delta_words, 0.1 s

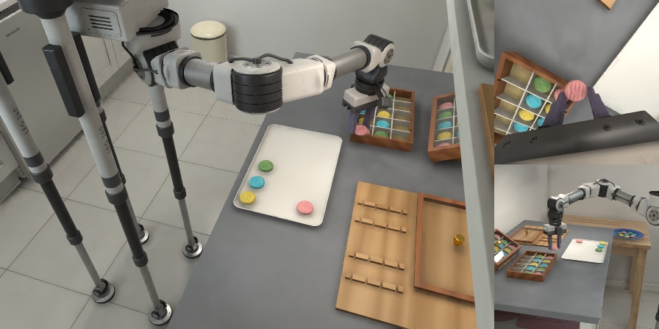R 295 692 866, 0 100 0, -89 0 -46, 40. Base. Camera 758, -1 69 72, 100 2 0

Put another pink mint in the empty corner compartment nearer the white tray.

R right 58 down 2 away 5 tipaway 0 close 2
